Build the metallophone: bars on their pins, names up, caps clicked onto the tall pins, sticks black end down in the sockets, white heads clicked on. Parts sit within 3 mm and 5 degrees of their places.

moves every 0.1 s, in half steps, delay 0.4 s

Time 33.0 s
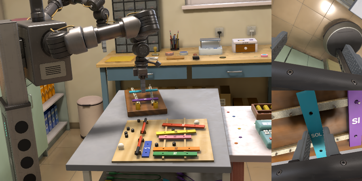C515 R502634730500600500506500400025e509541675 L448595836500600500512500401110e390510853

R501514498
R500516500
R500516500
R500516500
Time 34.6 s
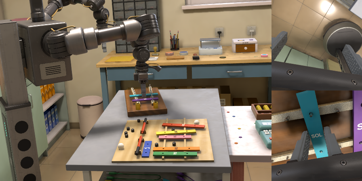C515 R502640730500600500506500400029e509545676 L448595836500600500512500401110e390510853

R504462487500500500508
R516452457500504500500
R527458425500510500500e501464418
R535470400500512500500
R538482390500512500500
R538490388500512500500
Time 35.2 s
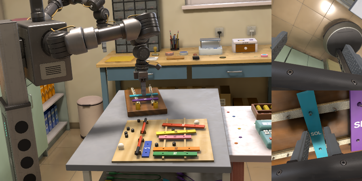C515 R502636730500600500506500400029e509543674 L448595836500600500512500401110e390510853

R538494388498512499500
R540496391498512499500
R540498389500512500500e475504402
R540498389500514500500e470500404
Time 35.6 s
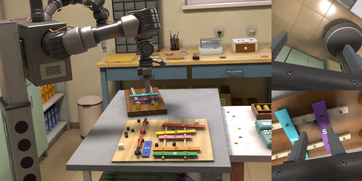C515 R509630709500600501498501400037e509538650 L448595836500600500512500401110e390510853

R539496387500514500500
R539496387498512499500
R538498388498512499500
R540498389498512499500
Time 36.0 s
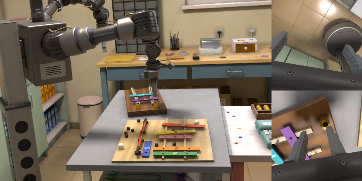C515 R516629690500600500491500400037e505539634 L448595836500600500512500401110e390510853

R540498391500512500500
R539502393500512500500
R535508398500512500500e469510454
R533520404498512499500
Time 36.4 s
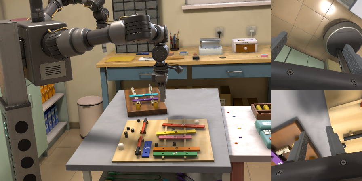C515 R524628668500600500482500402037e498540616 L448595836500600500512500401110e390510853

R529530417498510499500
R520542444498506499500
R512544470
R504528489501502498500
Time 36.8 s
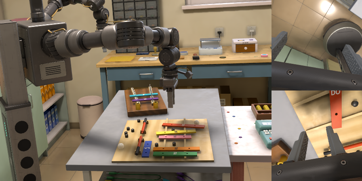C515 R532629644499600501473501404037e490544603 L448595836500600500512500401110e390510853

R501510498
hold
hold
hold
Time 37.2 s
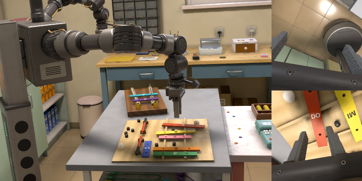C515 R535637634499600500469500405037e489548601 L448595836500600500512500401110e390510853

R500512500
R500524500
R498532499
R499534502498500499500
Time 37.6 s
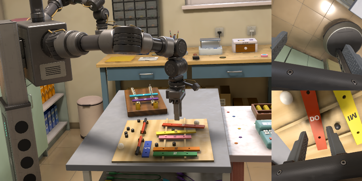C515 R535638634500600501468501405037e489548601 L448595836500600500512500401110e390510853

R500532500
R500524500500500500500
R500512500
hold
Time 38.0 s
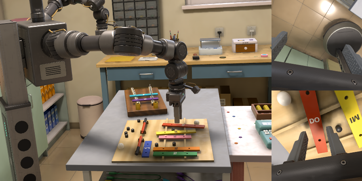C515 R535642634500600500468500405037e490550602 L448595836500600500512500401110e390510853

hold
R500500500500500500484
hold
hold
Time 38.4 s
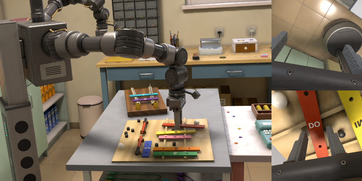C515 R536647634500600500468500405037e490551602 L448595836500600500512500401110e390510853

hold
hold
hold
R498500499500500500494
hold
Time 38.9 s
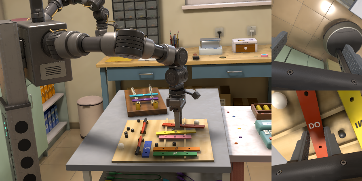C515 R536647634500600500468500405025e491551602 L448595836500600500512500401110e390510853

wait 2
R500480500
R498460506
R493438527500498500500
R484430549500496500500e503464509
R477438579500494500500
R471458596500492500500
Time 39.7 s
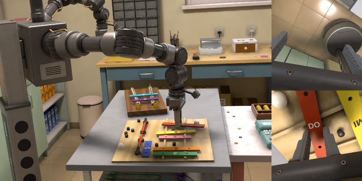C515 R536645634500600500468500405025e490551602 L448595836500600500512500401110e390510853

R468478605499490502500
R467488609500490500500
R466494611500492500500
R465496613500492500500e538482576
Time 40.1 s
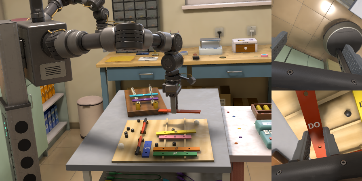C515 R531632648500600500472500404025e492544606 L447595836500600500512500401110e390510853

R465498613502492501500e537482581
R465498613502490501500
R465498613502490501500
R466498611500490500500
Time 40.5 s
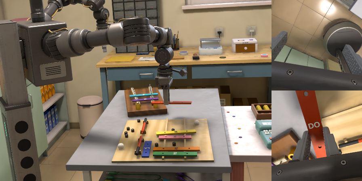C515 R525630669500600499478500402025e500541619 L448595836500600500512500401110e390510853

R466498611500492500500
R465496613500492500500
R463498612500490500500e513492609
R466496611500490500500e506492609
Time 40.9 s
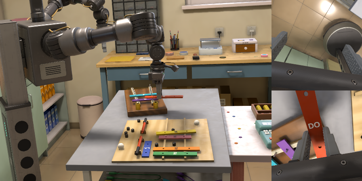C515 R518630692500600500484500401025e506539637 L448595836500600500512500401110e390510853

R466498611502492501500e497484613
R463498612502492501500e489476610
R465498613501490498500e484482613
R466496611501490498500e479492609
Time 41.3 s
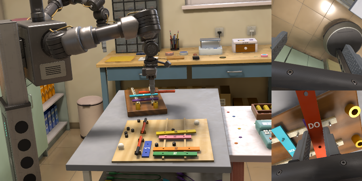C515 R512630711500600499490499401025e509539653 L448595836500600500512500401110e390510853

R466498611500492500500
R467498609502492501500
R468498603502492501500
R468502597500492500500
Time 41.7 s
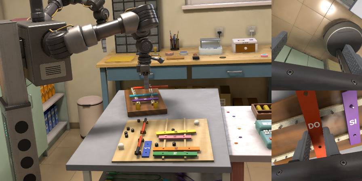C515 R505629736500600499497499400025e507535681 L448595836500600500512500401110e390510853

R472506587501492498500
R475512578501494498500
R484518556503496499500
R489524532
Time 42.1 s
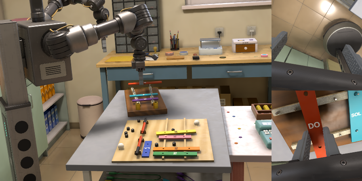C515 R499629755500600500502500400025e502536696 L448595836500600500512500401110e390510853

R496518513500498500500
hold
hold
hold
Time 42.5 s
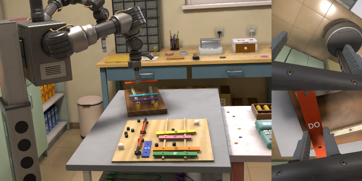C515 R495633769500600500505500400025e495540712 L447595836500600500512500401110e390510853

R501502498
R501506496
R501512498
R500514500
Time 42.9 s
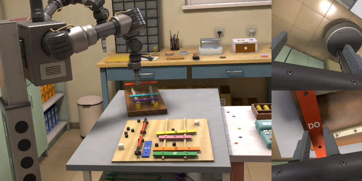C515 R494634770500600500506500400025e494541713 L448595836500600500512500401110e390510853

R500516500
R500516500
R500516500502500501500
R500514500
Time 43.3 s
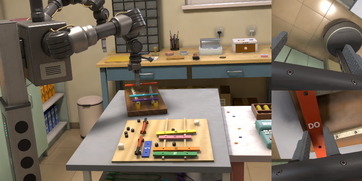C515 R495636770500600500506500400025e494542713 L448595836500600500512500401110e390510853

R501510498
hold
R500502500
hold
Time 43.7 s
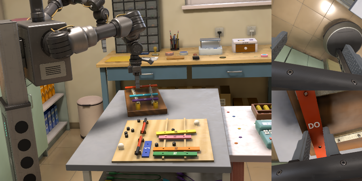C515 R495639770500600500506500400025e495544713 L448595836500600500512500401110e390510853

hold
R500502500500500500510
R500502500500500500504
hold
hold
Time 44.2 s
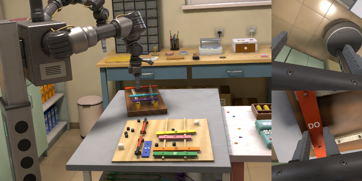C515 R495639770500600500506500400025e495545713 L448595836500600500512500401110e390510853

hold
hold
hold
hold
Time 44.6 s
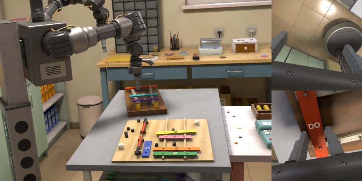C515 R495640770500600500506500400029e495545713 L448595836500600500512500401110e390510853

R501480496
R502462486500500500508e505468485
R510452457e518454457
R518458424
R526470399
R530482390
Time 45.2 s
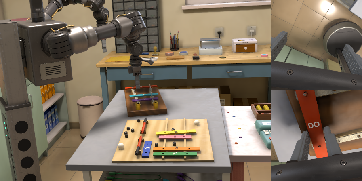C515 R495636769500600500506500400033e495543712 L448595836500600500512500401110e390510853

R528492387500502500500
R528494387
R529496385
R529498385497502501500e518490392
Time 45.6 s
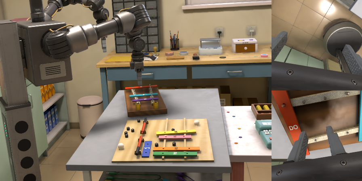C515 R499630751500600501506501400037e503536695 L448595836500600500512500401110e390510853

R529500385e511492396
R528498387e506494392
R528498387e499496386
R530498388500502500500
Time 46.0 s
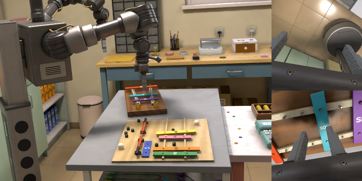C515 R504629732500600501505501400037e507535678 L448595836500600500512500401110e390510853

R529498385
R528498387
R528498387
R529500385498502499500e470504400
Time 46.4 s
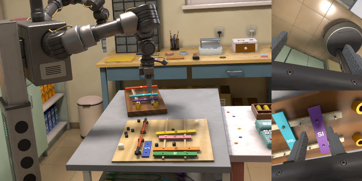C515 R510629706500600500504500400037e508534651 L448595836500600500512500401110e390510853

R529498385
R528498387
R528498387500502500500
R529498385
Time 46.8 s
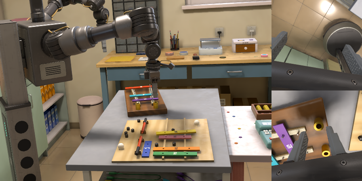C515 R516629684500600500503500400037e503536629 L448595836500600500512500401110e390510853

R528498387e456516427
R528498387e456512435
R528498387498502499500
R528500389
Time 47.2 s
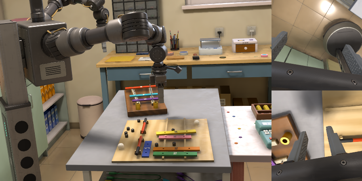C515 R521628664500600501502501400037e497538615 L448595836500600500512500401110e390510853

R529504392
R528510394
R525520403500502500500
R522530414
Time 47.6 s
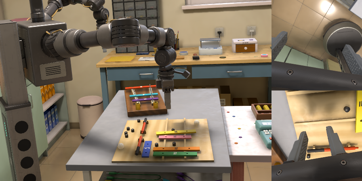C515 R527628638500600500501500400037e486542598 L448595836500600500512500401110e390510853

R516540444
R508544469
R503530490498500499500
hold
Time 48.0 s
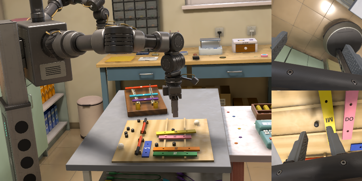C515 R532631621500600501500501400037e481546593 L448595836500600500512500401110e390510853

hold
hold
hold
R500512500
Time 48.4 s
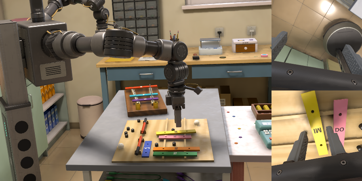C515 R533638615500600500500500400037e481549592 L448595836500600500512500401110e390510853

R500524500
R500532500
R501534503
R499532502e504516501
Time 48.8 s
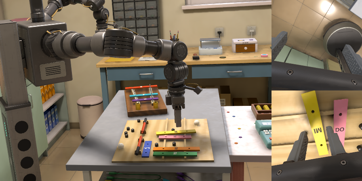C515 R533638615500600500500500400037e481549592 L448595836500600500512500401110e390510853

R500524500e503520499
R501514498e500512500
hold
R499500502
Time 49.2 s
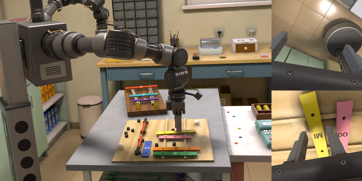C515 R533645615500600500500500400037e482551593 L448595836500600500512500401110e390510853

R497498501500500500483
hold
hold
hold
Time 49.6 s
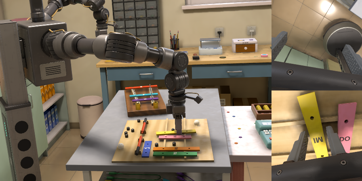C515 R533647615500600500500500400037e482553593 L448595836500600500512500401110e390510853

hold
R500500500500500500494
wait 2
R500480500
R499460504500496500500
R495446522500486500500
R490448539500474500500
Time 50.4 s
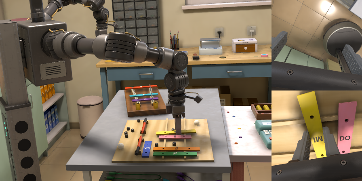C515 R533647615500600500500500400025e482553593 L448595836500600500512500401110e390510853

R487460553500466500500
R486476556500462500500
R485486558500462500500
R484492556500462500500
